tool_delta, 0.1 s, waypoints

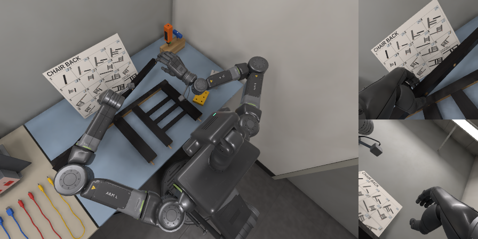R -47 651 606, -71 39 59, -40 -91 12, 43, tips 16 20 124, 21 77 125, 4 78 125, -12 79 121, -27 81 109. L -280 783 446, 4 100 6, 73 1 -68, 25, tips 16 -25 124, 20 -67 126, 4 -64 125, -12 -60 121, -27 -60 109. Base. Camera 930, 6 90 43, 100 -7 0

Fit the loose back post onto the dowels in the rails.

R500498508520500504505t500495500m500500500r500500500l500501500 L500500498499500500484t502469488i500522493m501505499r500503498l499500500 B501500500
